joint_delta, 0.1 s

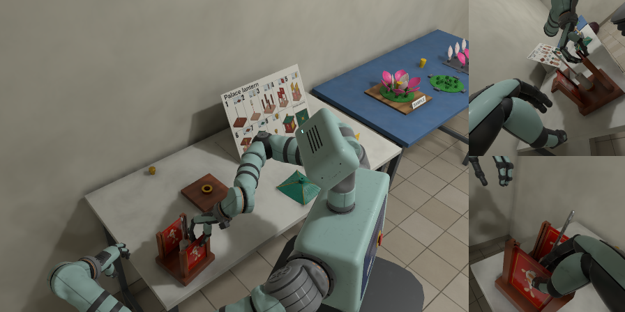R joints 80 28 -70 120 67 -104 148, 419 88 133, 1 42 -91, 100 -3 -1, 13, tips 13 26 104, 18 52 105, 3 52 105. L joints 51 46 0 71 144 -125 -22, 544 283 179, 2 -34 -94, -6 94 -34, 40, tips 13 -13 104, 18 -65 105, 4 -66 105. Torso joints 219. Base. Camera -27 749 1167, 34 -68 -66, -89 -46 2

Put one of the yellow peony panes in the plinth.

R517506514507531487505508t500497500i500503500m500504500 L500500500500500500500499t500500500i500500499m500500500 B500500500
